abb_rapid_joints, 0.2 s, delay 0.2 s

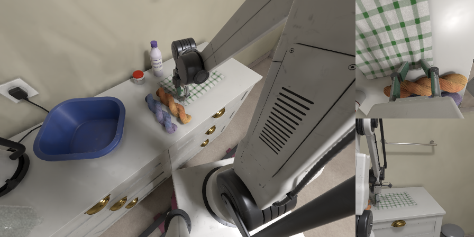R joints -8 17 145 0 90 -108, 498 66 842, 0 0 -100, -89 -45 0, 35. Torso joints 225. Camera 46 186 1386, 51 -11 -86, -21 -98 0
MoveAbsJ [-8.2,17.3,144.6,-0.2,89.9,-108.4], vmax, fine, tool0;
g_MoveTo 35.4;
Set_torso [225.4];

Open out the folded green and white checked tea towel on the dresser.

MoveAbsJ [-8.9,18.0,141.9,-0.2,89.8,-107.6], vmax, fine, tool0;
